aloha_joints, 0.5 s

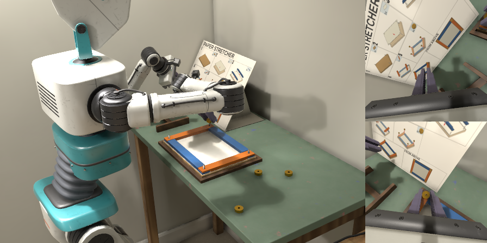R joints 89 25 -99 111 -134 68 77, 532 0 66, 60 23 -77, 35 -94 0, 25. L joints 33 8 -16 117 -1 -106 -37, 575 214 122, 68 10 -72, -55 -57 -61, 6. Torso joints 338. Base. Camera -365 -1206 771, 49 76 -43, 82 -56 -7
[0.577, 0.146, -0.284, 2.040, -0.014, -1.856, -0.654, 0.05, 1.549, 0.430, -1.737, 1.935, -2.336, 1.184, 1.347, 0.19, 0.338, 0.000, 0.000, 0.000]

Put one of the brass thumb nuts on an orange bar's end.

[0.577, 0.146, -0.285, 2.040, -0.014, -1.856, -0.654, 0.06, 1.529, 0.428, -1.746, 1.928, -2.362, 1.176, 1.355, 0.00, 0.338, 0.000, 0.000, 0.000]
